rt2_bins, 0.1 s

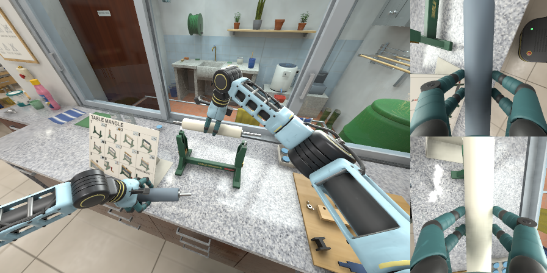R 610 -35 282, 21 18 -96, 95 -26 16, 41, tips 19 -28 131, 19 29 131, -19 29 131, -19 -28 131. L 398 225 121, 37 -21 -90, -92 0 -38, 41, tips 18 28 131, 19 -29 131, -19 -29 131, -19 28 131. Base. Camera 142 1 628, 76 -1 -65, -2 -100 0

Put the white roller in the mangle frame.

0 128 128 120 128 129 130 197 128 128 128 128 128 128 128 128 128 128 128 128 128 128 128 128 128 128 196 128 128 128 128 128 128 128 128 128 128 128 128 128 128 128
